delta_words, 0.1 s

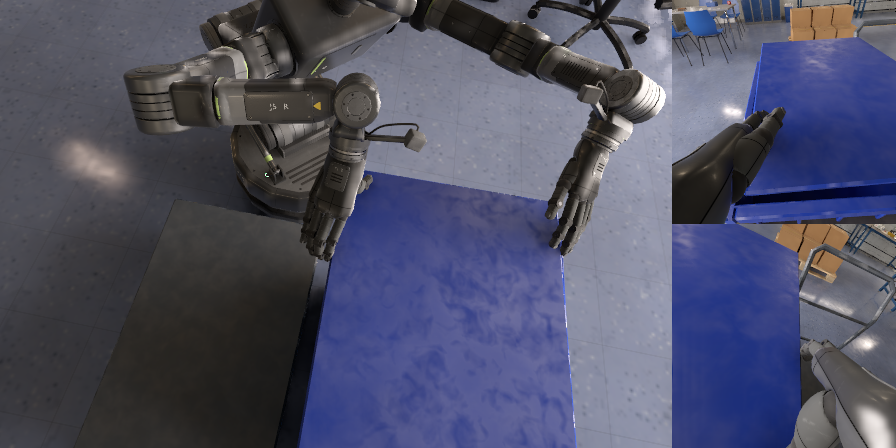R 77 676 329, 22 98 -1, -44 8 -89, 96, tips 15 -37 106, 15 129 107, 3 131 108, -13 131 104, -31 124 85. L 411 652 373, -53 85 0, -8 -5 100, 27, tips 56 -104 75, 27 -143 97, -17 -149 103, -26 -144 98, -40 -122 85. Camera 1543, 7 90 43, 100 -8 0

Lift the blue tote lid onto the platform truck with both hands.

R left 45 up 6 near 6 tipnear 2 ccw 4 tipright 2t500501501i523489506m501500500r500499500l500500499 L left 70 up 16 near 4 tipnear 1 cw 6 tipright 2 close 15t500500500i500499500m542514512r505499499
